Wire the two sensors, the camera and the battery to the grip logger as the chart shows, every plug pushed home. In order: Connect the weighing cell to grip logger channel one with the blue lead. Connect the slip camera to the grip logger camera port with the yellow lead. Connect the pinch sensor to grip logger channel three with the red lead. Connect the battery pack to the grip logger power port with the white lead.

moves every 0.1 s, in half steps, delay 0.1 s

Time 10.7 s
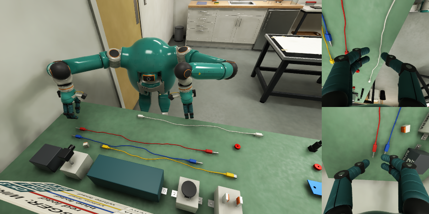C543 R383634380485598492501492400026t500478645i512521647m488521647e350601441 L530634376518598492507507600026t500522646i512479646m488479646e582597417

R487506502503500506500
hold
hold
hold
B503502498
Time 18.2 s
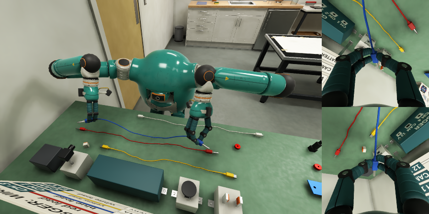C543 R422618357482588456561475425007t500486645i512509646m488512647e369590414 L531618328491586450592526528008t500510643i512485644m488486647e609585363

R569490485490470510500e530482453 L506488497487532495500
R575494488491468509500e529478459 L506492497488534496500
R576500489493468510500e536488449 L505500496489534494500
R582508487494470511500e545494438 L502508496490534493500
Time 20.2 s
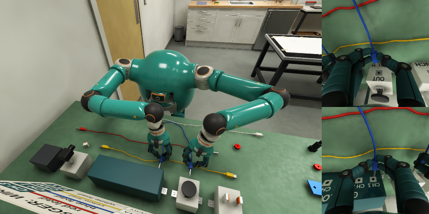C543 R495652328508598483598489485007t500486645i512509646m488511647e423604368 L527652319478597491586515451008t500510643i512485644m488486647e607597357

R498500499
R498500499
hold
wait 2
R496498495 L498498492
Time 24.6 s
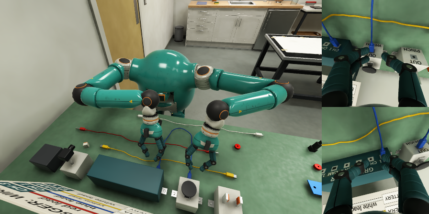C543 R483640326496588452590482460027t500478645i512521647m488521647e412596372 L531639312475587457596517478027t500523645i512479646m488479646e615593367

R455492533488530493500e466488516 L534492514492468514500
R452496533490530493500 L535496512495468513500
R449496532491532491500 L535496512496466512500
R447500531493532492500 L534500509499466511500
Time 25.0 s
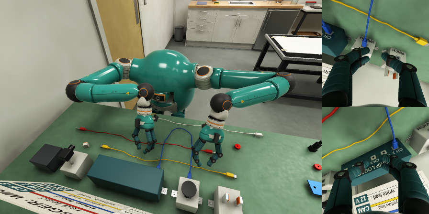C543 R473638333489583445578473443027t500478645i512521647m488521647e404595376 L538638315478582447597526501027t500523645i512479646m488479646e620590375

R448498529495530493500 L535500507501466512500
R448500524496530491500e466478525 L534498505501466512500
R447500523497532489500e464472528 L532498504503466511500
R445500523499532490500e465488527 L531500501506466510500
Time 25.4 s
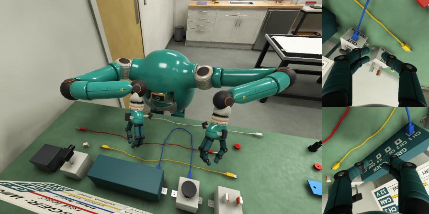C543 R461637339482581445560465428027t500478645i512521647m488521647e396592381 L546637316486580442590535526027t500523645i512479646m488479646e623588380

R444502520501532489500e463502526 L531502496507466508500
R444500515504532488500e463504528 L531500494507466508500
R444504515504530488500e463502530 L531502494509466509500
R445504514506530489500 L529502493511468508500
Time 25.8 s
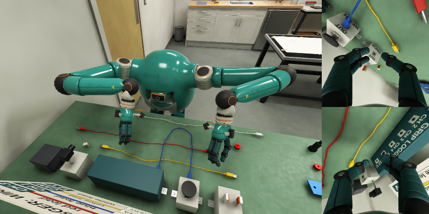C543 R449638343477584451538461416027t500478645i512521647m488521647e388592387 L553638316494583444578539550027t500523645i512479646m488479646e623588381

R446504512507530488500 L528504490512468507500
R450506509508530489500 L526506489512468507500
R451508507510528490500 L524510490515468506500
R456512506513528489500 L522512489519468503500
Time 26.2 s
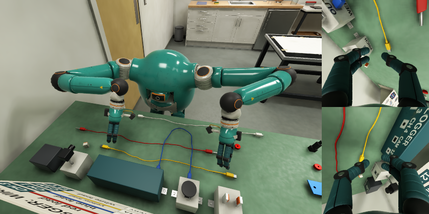C543 R437639346474588461514463408027t500478645i512521647m488521647e381593394 L559639314502588452561537570027t500523645i512479646m488479646e622589379

R460516506516528488500 L519514490521470502500
R466520504517526489500 L516518491522472501500
R470522502520524488500 L515522492523474499500
R477526501524520490500 L510526494524478497500e478510465
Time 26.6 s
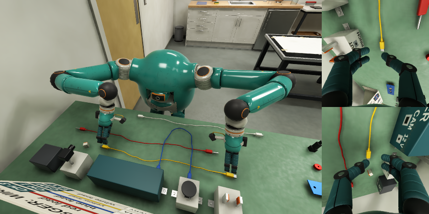C543 R429643347476594477492475404027t500478645i512521647m488521647e378596397 L563643312509594469542525587027t500523645i512479646m488479646e619592372

R487528500523516492500 L505528496525482495500
R494526499520512493500 L502522496521486495500
R496518498514508494500 L502518496515490497500
R498508499508504498500 L501510498
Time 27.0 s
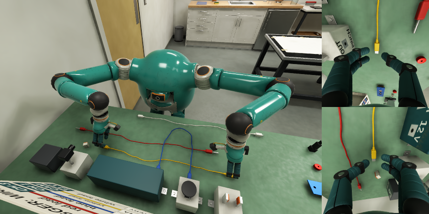C543 R426649348481598495480491402027t500478645i512521647m488521647e378599396 L565648311515598487531508595027t500523645i512479646m488479646e614594365

hold
L500500500500500500500
hold
hold
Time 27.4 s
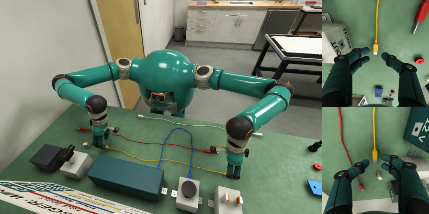C543 R426649348481598498479494403027t500478645i512521647m488521647e379599396 L565649311515598489530506595027t500523645i512479646m488479646e614595365

hold
hold
R503512499 L497510501500504500500
R504526497 L493524501498508499500
R501538498 L495538502
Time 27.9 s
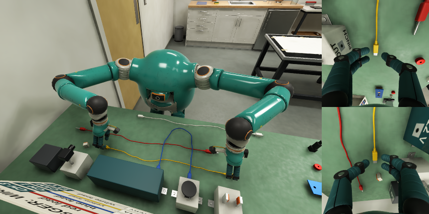C543 R426652348481598498479494402027t500478645i512521647m488521647e379600395 L564651311515598488532506594027t500523645i512479646m488479646e614595365

R500544500 L497544501
R500540500 L500540500
R500530500 L500530500
R500516500 L500514500
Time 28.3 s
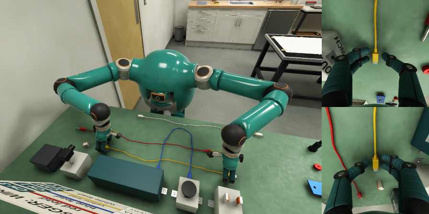C543 R426660348481598498479494402026t500478645i512521647m488521647e378604395 L564659312515598488533506594027t500523645i512479646m488479646e614598364

hold
hold
Rt500502501i500495500m500496500 Lt500497500i500504500m500504500
Rt500503501i500494500m500495500 Lt500496500
Rt500504501m500495500 Li500504500m500504500
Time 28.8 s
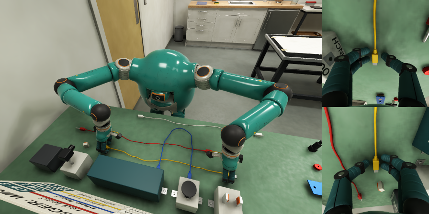C543 R427660348481598498479494402022t500479645i512519647m488519647e378604395 L564659312515598488533506594022t500520645i512481646m488481646e614598364

Rt500504500i500494500m500495500 Lt500496500i500504500m500504500
Rt500505500i500494500m500495500 L500506500t500496500i500504500m500504500
Rt500505500i500494500m500495500 Li500505500m500504500
Rt500505500i500494500m500495500 Lt500496500m500504500
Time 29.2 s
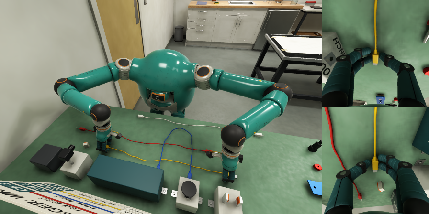C543 R426660348481598498479494402013t500483646i512513647m488513647e378604395 L564659311515598487533507594015t500516645i512483646m488485646e614598364

Rt500505500i500494500m500495500 Lt500496500i500505500m500505500
R500508500t500500499i500494500m500500499 L502506501503500499500t500501500i500505500m500499500
Rt500499499i500493499m500500499 Li500505500m500499500
Rt500511496i500492497m500491497 Li500505500
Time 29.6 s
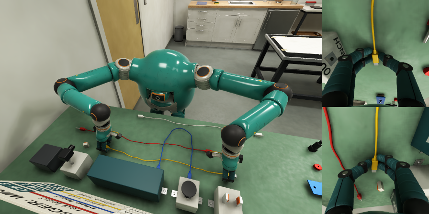C543 R426660347481598497479493403011t500483646i512510647m488513647e378604395 L563659311515598487533507594013t500516645i512486647m488486647e614598364

Rt500521491i500486493m500483493 Li500505500
Rt500528486i500480490m500478490 Li500505500
Ri500480490 L503508504i500506500
Li500506499
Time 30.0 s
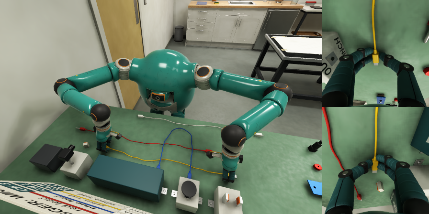C543 R426660347481598497479493403007t500487645i512509646m488511647e378604395 L563659311515598487533507594013t500517645i512488647m488486647e614598364

Li500506499
Li500507499
hold
Li500501500m500501500
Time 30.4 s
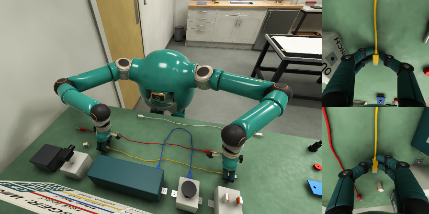C543 R426660347481598497479493403007t500487645i512509646m488511647e378604395 L563659311515598487533507594012t500517645i512490647m488486647e614598364

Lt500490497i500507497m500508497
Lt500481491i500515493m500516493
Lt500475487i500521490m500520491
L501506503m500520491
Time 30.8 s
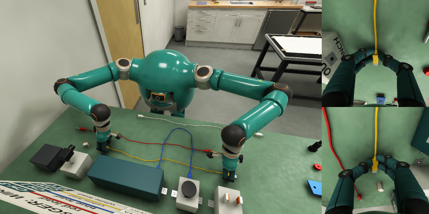C543 R426660347481598497479493403007t500487645i512509646m488511647e378604395 L563659311515598487533507594007t500514644i512491646m488488646e614598364

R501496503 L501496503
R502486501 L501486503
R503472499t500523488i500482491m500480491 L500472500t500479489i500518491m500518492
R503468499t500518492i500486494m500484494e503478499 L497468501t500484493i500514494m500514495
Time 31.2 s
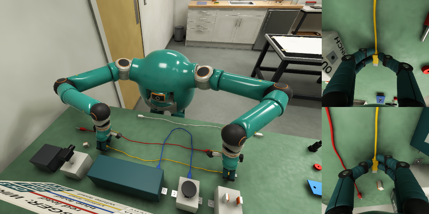C543 R427657347481598497479493402007t500487645i512509646m488512647e379603395 L564656312515598488533506594007t500514644i512492646m488488646e614597364

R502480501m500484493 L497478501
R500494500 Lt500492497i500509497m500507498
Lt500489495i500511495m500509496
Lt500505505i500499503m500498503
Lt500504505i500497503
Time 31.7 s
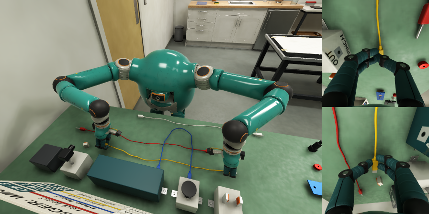C543 R427655347481598498479494402007t500486645i512509646m488512647e379601395 L563654312515598488533506594000t500504641i512499644m488498643e613596364

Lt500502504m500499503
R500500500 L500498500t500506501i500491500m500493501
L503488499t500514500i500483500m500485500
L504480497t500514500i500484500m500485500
